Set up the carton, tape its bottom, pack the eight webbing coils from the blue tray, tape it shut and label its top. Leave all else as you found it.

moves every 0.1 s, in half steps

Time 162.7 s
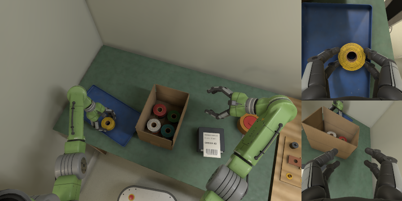C564 R548697340427556540516458589066t519459647i518541647m482541647r482459646e544676258 L423752341531593479444500417057t519536647i518464646m482466646r482534646e410692276

L516432500499500497500m500513498r500485497
L535414507501498494500
L556410511502496489500
L573408514502494489500e515456513
L581408516501492487500e519460515
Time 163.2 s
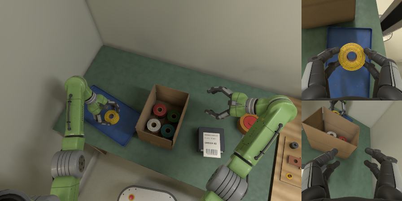C564 R548697340427556540516457589066t519459647i518541647m482541647r482459646e544675258 L435731343537591481446504416057t519536647i518464646m482466646r482534646e413681278

L582408517501492487500
L584410518503492488500
L589418519503490490500
L594424517502490492500
L602436515503490495500
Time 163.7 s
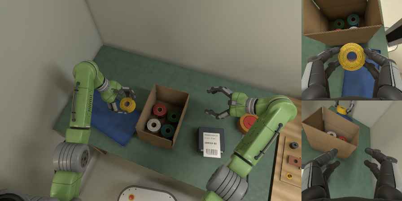C564 R548697340427556540516457589066t519459647i518541647m482541647r482459646e544675258 L459709348546588486454510412057t519536647i518464646m482466646r482534646e420670282

L609452512503490499500
L616468507502490504500
L621480502505492507500e558494519
Re502502504 L623488499505492507500e565498519
Re502498504 L620492495504494509500e570492519
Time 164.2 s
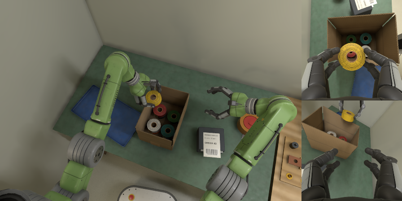C564 R548697340427556540516458589066t519459647i518541647m482541647r482459646e544676258 L490701350543590492460510409057t519536647i518464646m482466646r482534646e434666287

L602494494504494509500
L573498493503496506500
L540500495503498502500
L513500498
hold
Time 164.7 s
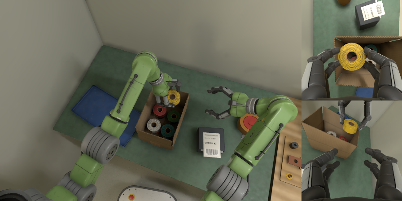C564 R548697340427556540516457589066t519459647i518541647m482541647r482459646e544675258 L507701350538592495462510408057t519536647i518464646m482466646r482534646e444663289

hold
hold
hold
L500518496499500502500
L502542492496500502500
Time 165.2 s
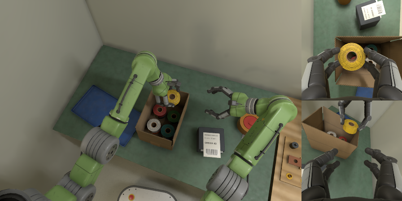C564 R548697340427556540516458589066t519459647i518541647m482541647r482459646e544675258 L507701350539592495462511408057t519536647i518464646m482466646r482534646e445664289

L504576486494500503500
L506602485492500502500
L508616486489500503500
L506614490492500502500
L503602495495498501500
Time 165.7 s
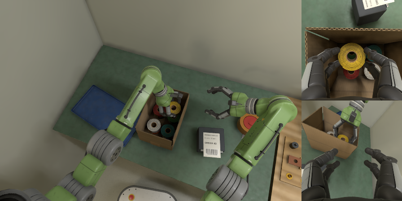C564 R548697340427556540516457589066t519459647i518541647m482541647r482459646e544675258 L510728347535593487462501408057t519536647i518464646m482466646r482534646e446674289

L502590497
L499570497500500500500
L497552498
L497528501
L497516498
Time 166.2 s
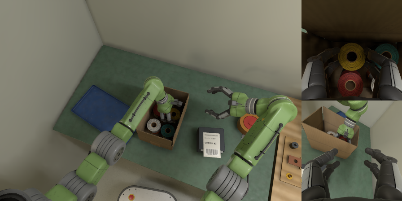C564 R548697340427556540516457589066t519459647i518541647m482541647r482459646e544675258 L510745347535593486462500407057t519536647i518464646m482466646r482534646e447680290

hold
hold
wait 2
L498498499
Lt500492499i500512499m500510499r500489498
L497496498t500497500i500504500m500503500r500496500
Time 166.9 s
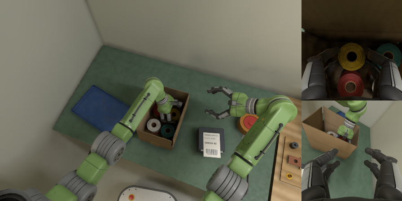C564 R548697340427556540516457589066t519459647i518541647m482541647r482459646e544675258 L510746347535593486462500407057t519536647i518463646m482465646r482534646e447680290

L497494498t500501500i500499500m500499500r500501500
L497492498t500502500i500499500m500499500
L499490497t500502500i500499500m500498500r500502500
L498480496t500502500i500498500m500498500r500502500
L497464498t500505500i500494500m500493500r500507500
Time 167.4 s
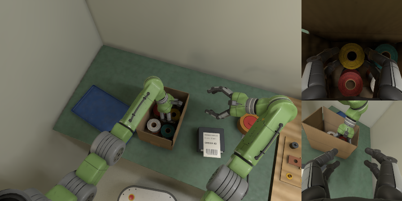C564 R548697340427556540516458589066t519459647i518541647m482541647r482459646e544675258 L510743347535593486462500407062t519539647i518461647m482463647r482537647e447679290

L497438498r500507500
L495412497503500499500i500496500e497472498
R497498498e502506504 L491392499505500499500i500499500e495466497
R490498501499500497500 L486384504506500497500e496464500
R470500515496502491500e497506505 L484380507509500496500e495456501
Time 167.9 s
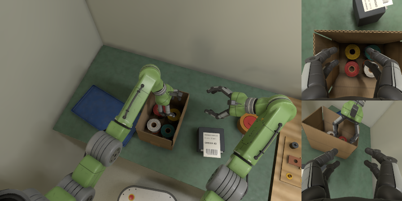C564 R547697341428557539516458589066t519459647i518541647m482541647r482459646e543676258 L509718348537593491463505407071t519543647i518456647m482457647r482543647e445672288

R446500534494502483500e473510519 L479386509511498497500e491458499
R420500551490504473500e458508529 L459410499514492496500e479480484
R403500564488506468500 L434440487515484497500e459508458
R396498569489506464500 L407470474520476498500
R394500568489506464500 L389492464522470499500
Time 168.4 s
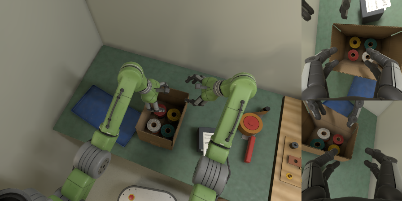C564 R526699356447577535508464593066t519459647i518541647m482541647r482459646e532677266 L493701346539591510476521405071t519543647i518456647m482457647r482543647e436671279

R394498568489506464500 L382500457522468499500
R396500569489506464500 L382504457523468500500
R397502570489508464500 L384506461522468501500
R396504572486508464500 L391506465521470500500
R399504571488506465500 L415504472516476500500
